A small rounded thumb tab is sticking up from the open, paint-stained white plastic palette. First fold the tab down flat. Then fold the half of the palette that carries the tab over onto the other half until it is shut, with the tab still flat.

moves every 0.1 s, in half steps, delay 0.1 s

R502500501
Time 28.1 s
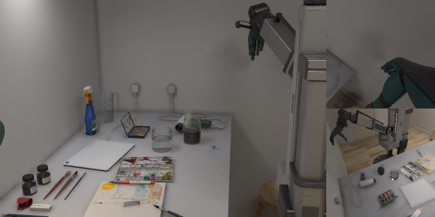C517 R602574697500600500518500598093t515490622i521603619m504605623r487605619l472601598e607536648

Rm500499500
Ri498500500m500485501r500493502l500498501
Ri496500500m500461494r500464501l501481507
Ri495500500m501443477r501442485l504457503
Rm502450466r503440464l509440482
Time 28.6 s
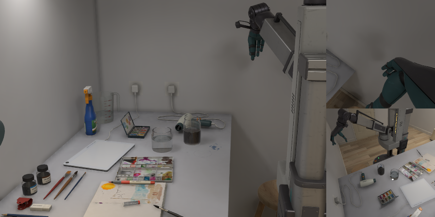C517 R602574697500600500518500598085t515490622i518603619m504577621r487582623l472590604e607536648

Rm502471471r504463462l509453467
Rr503485473l507475471
Rm501497494r501496488l502495487
Rr500499495l501499498
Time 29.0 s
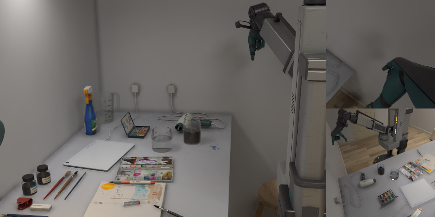C517 R602574697500600500518500598065t515490622i516603619m506537588r491532581l481533574e607536648

Rr500499497l501499497
hold
R502502501e500500500
Re499498498
Re501496498
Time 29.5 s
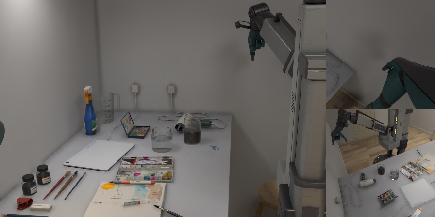C517 R602574697500600500518500598065t515490622i516603619m507537587r491531578l481532571e607536648

Re499498498
Re499496498
Re501494498
Re501494498
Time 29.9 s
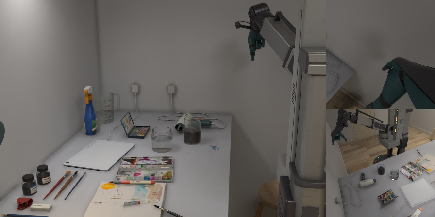C517 R602574697500600500518500598065t515490622i516603619m507537587r491531578l481532571e607535648

Re501496498
Re499496498
Re499496498
Re499494498
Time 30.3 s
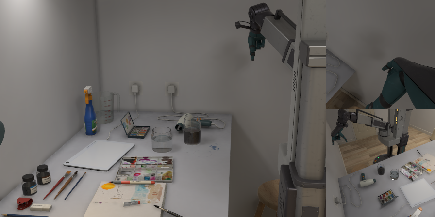C517 R602574697500600500518500598065t515490622i516603619m507537587r491531578l481532571e607534647

Re501494498
Re499494498
R502498501e499494498
Re502494499
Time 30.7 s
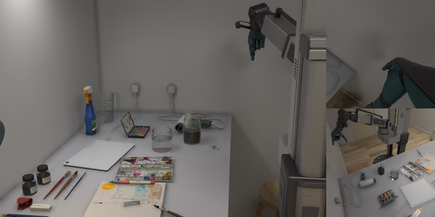C517 R602574697500600500518500598065t515490622i516603619m507537587r491531578l481532571e607533647

hold
hold
hold
hold
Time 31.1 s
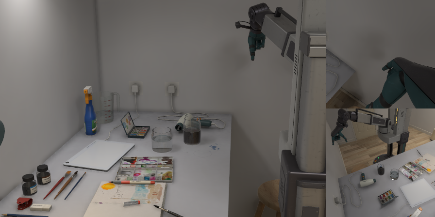C517 R602574697500600500518500598065t515490622i516603619m507537587r491531578l481532571e607533647

hold
R477504494500494500500t500502500i500499500
R451510487499488498500t500505500i499496501
R421516479501482498500t500508500i499493502
R405520473501478496500t500510500i500491503
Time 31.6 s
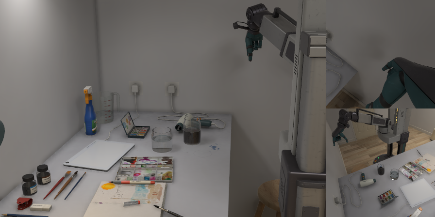C517 R595576695501600500513500599060t515494622i515601619m507537587r491531578l481532571e601534645

R398522464501474496500t500510499i500491501
R398524462501474496500t500510494i500492498
R399522458501474498500t500511487i500492493
R400522456501474498500t500509487i500494493
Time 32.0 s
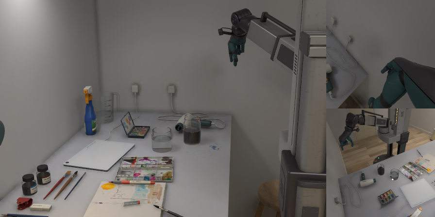C517 R574580688505600502495498600041t515507619i515589620m507537587r491531578l481532571e585539637

R401522453499474498500t500502496i500496493
R403522451499474496500t500502497i500496493
R406522446501474496500t500504498i500497500m500500499r500500499l501500499
R409524443501474498500t501511496i501490501m500498496r500499496l501500497
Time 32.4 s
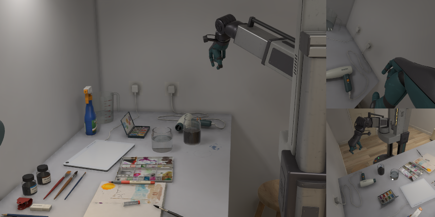C517 R555585679507600503479498598032t515513610i515583612m507537587r491531578l481532571e574542631

R410524440499474498500t500501500i500499500m500500499r500500499l501500500
R412524438499474498500t500497500i500501495m500500501r500500501
R413524435501476498500
R416524432501476498500
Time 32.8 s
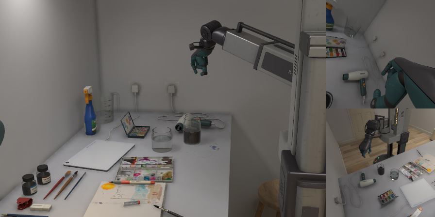C517 R536590666510599506461499592026t516517608i516579611m507536586r491531577l482532570e561546621

R420524429499474496500
R420524425499474496500
R422524424499474498500
R426526421499476498500
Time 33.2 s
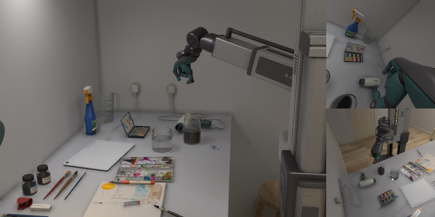C517 R518595650512599508445499583029t516515608i516581608m507536587r491531578l482532571e549550610

R430528420501476498500
R431528418501474496500
R434528415499474496500
R438530414499476496500
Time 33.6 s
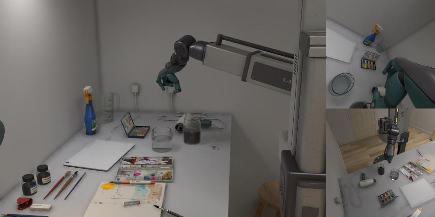C517 R501601631513598512429501570029t516515608i516581608m507536587r491531578l482532571e536556594

R442532413499476498500
R443534410499476498500
R447534409499476498500
R449536408499476496500
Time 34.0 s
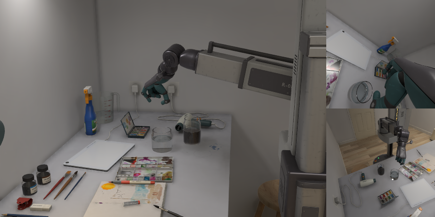C517 R489609612514598515418503557029t516515608i516581608m507536587r491531578l482532571e528562580

R453538407499476496500
R455542407501476496500
R459546408501476498500
R464548408499476498500
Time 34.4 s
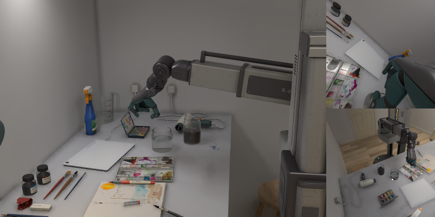C517 R480616595514597518410505544029t516515608i516581608m507536587r491531578l482532571e523567569

R468556409499478496500
R469560411499478496500
R472568416499480498500
R479572427499482498500
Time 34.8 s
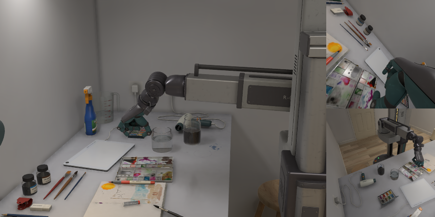C517 R472628576514597521404508529029t516515608i516581608m507536587r491531578l482532571e517577556

R488564449499488498500
R492550471498494501500
R497526488
R501506498498498501500
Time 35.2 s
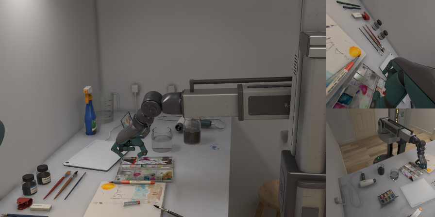C517 R468641564513597522402509520029t516515608i516581608m507536587r491531578l482532571e514588547

R502498501
hold
hold
hold
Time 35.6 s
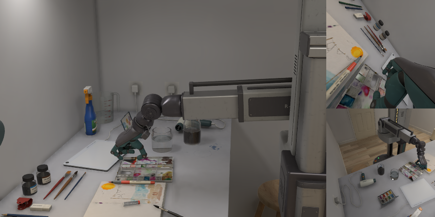C517 R468642564513597522402509519029t516515608i516581608m507536587r491531578l482532571e514589547

R503498503
R503496503
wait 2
R502498501
hold
R495498505501500502500
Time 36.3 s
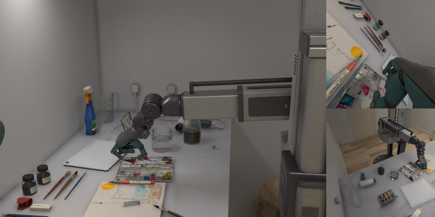C517 R468642564513597522402509519029t516515608i516581608m507536587r491531578l482532571e514588548

R479500514502500506500
R470510519503500510500
R472526520501498512500
R482534516501498512500
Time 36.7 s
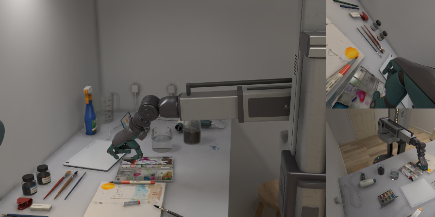C517 R464644566509597523402504519029t516515608i516581608m507536587r491531578l482532571e512590549

R493534510501500510500
R507526504501500504500
R523512500501502496500
R533502499499502488500
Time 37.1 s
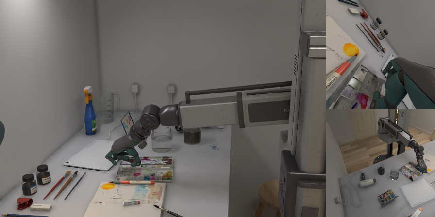C517 R463651568505597524402501519029t516515608i516581608m507536587r491531578l482532571e513597550

R535498498496504487500
R533502499496504487500
R529508498497502488500
R525514499497502490500
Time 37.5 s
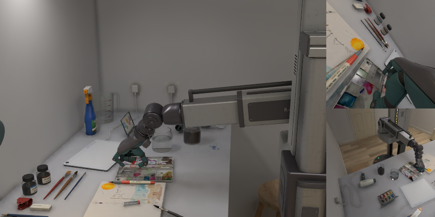C517 R470652567515597521403510521029t516515608i516581608m507536587r491531578l482532571e515596550

R519516501498502492500
R513520501
R508522500
R504522501499500498500
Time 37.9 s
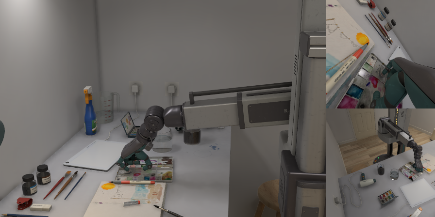C517 R473655567518596520403514521029t516515608i516581608m507536587r491531578l482532571e516598550

R502520501
R502520501
R504516501i500502502
Ri499502503
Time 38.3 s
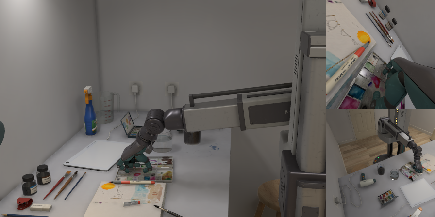C517 R473657567517596520403513522028t516515608i516579605m507536587r491531578l482532571e516600550

Ri499503504
hold
R506500498i499504505
R506478500
R513456496497498497500t501504499i501497499
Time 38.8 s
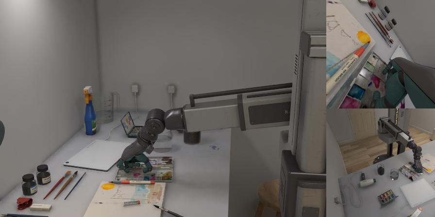C517 R473656567518596520403513522029t516515608i515581609m507536587r491531578l482532571e516599550

R531442491494496500500t501507497i502491496
R555452480490496503500t501509497i502489496
R571470474488496503500t501510497i501491498
R581488469488496503500t501510499i501494499
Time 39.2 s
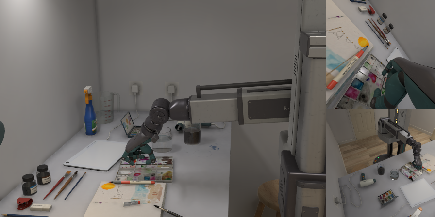C517 R481647564516597516403513519017t517522605i517573606m507536587r491531578l482532571e527591550

R582500468490496503500i501494499
R584510466490496503500t501500500i500495499
R582518466490496503500t500499500
R568524475490496503500t500500499i500498500
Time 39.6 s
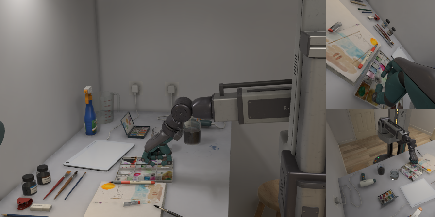C517 R498648557513599510402512515007t518529604i518566605m507536587r491531578l482532571e545592546

R546526485490496503500t500503500
R525522493492496502500t500504498i501495498m500500499r500500498l501500499
Rt500501500i500499500m499500500r500500499l500501500
R504500501498500499500t500501499i500498499
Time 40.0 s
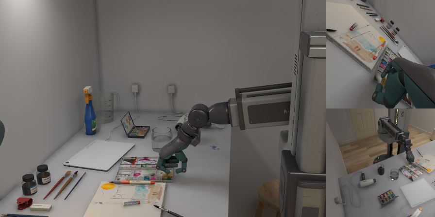C517 R506653553511599505401511511002t518532603i518562604m507536586r491531578l482532570e552596547

R502498501t500500501i500502501
hold
R501508502501500502500
R500522500
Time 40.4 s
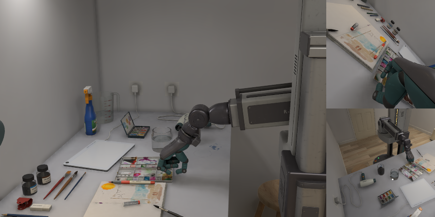C517 R506653553512599504401511512003t518532604i519563605m506536587r491531578l481533570e552596547

R501530498499500502500
R502528499499500504500
R502520501
R502512501501500502500
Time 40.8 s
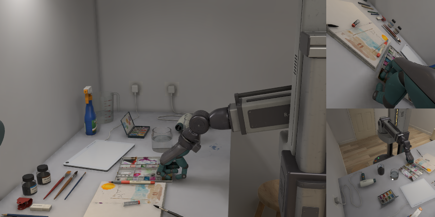C517 R506658553510599504401510511002t518532604i519563604m506536587r491531578l481533570e553600547

R502510501t500504500i500498501
Rt500505500i500497502
hold
Rt500503500i500498502
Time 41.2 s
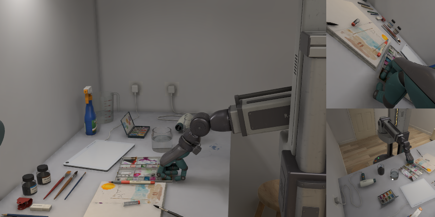C517 R505659553509600504401508512000t518535604i519559601m506536587r491531578l481533570e553601547

Rt500502500i500498502
Rt500502500i500498502m501500500
Rt500503500i500498502
Rt500504500i499502503
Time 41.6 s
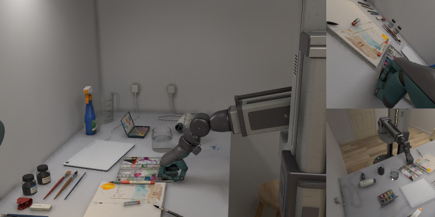C517 R505659553509600504401509512000t517539605i520553601m506536587r491531578l481533570e553601547

Rt501503497i500499500m500500499r500500499l501500500
Rt501507494i501495497m500498496r500499496l502499497
Rt502510492i502491495l502499496
Ri501492496m500498496r500499496
Rt501511494i501492496m500498496r500499496l502499496
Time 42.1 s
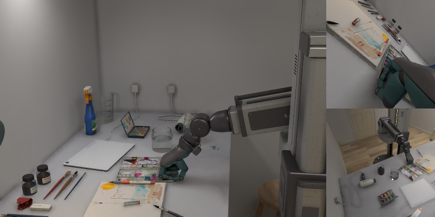C517 R506660553509599504401509512000t518540603i520552600m507535584r492531575l482532568e553602547

Rm500498496r500499496l501499496
Rm500499496r500499496
Rm500499496r500499496l501500496
Rm500499496r500499496l501500496
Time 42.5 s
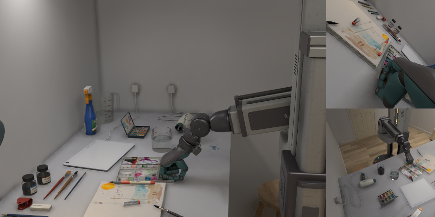C517 R506660553509599504401509512000t518540603i521552600m507532579r492529571l483531563e553602547

R502498501498500501500m500499496r500499496
R502494501494500502500m500499496r500499496l500500497
R502490501490500501500
R502484501485500500500t502511493m500500497r500500497
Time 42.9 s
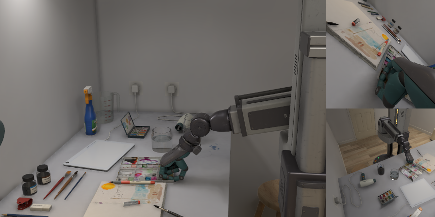C517 R506659553509600502401509511000t517540604i521552601m507531574r492528567l483530558e553601547

R502482501480500502500
R501480504473500501500
R502476506470500504500m500501498r500501498
R502472508465502508500
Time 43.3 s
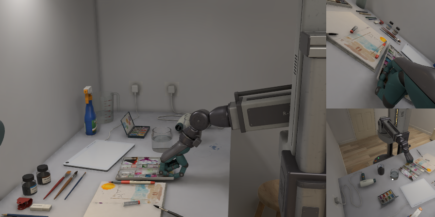C517 R506656553509599489401510510000t518540604i521552601m507531571r492528565l483530557e553599553

R503472510463502510500
R503474512463502510500
R502474514463504510500
R502476514462506511500
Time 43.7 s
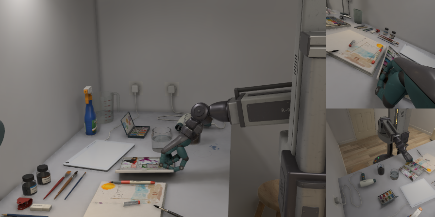C517 R506650553502592461401506510000t518540604i521552601m507532569r492529564l483531557e556599566

R502476516462506511500
R503478518462506511500
R504478520463506510500
R504480520463506510500
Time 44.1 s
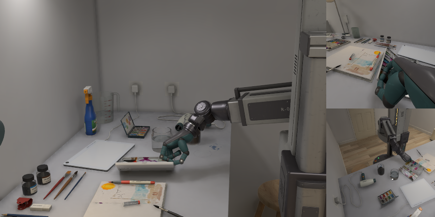C517 R505645555494580440401502513000t518540604i521552601m507532569r492529564l483531557e558602573

R504480520463508508500
R504482522462510507500
R505484524464510504500
R505486524463512500500
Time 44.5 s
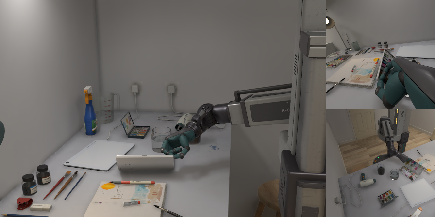C517 R505640559485558420402501519000t518540604i521552601m507532569r492529564l483531557e561608584

R503486524464512498500
R503488526463514496500
R503490526463512496500
R504490528463512496500
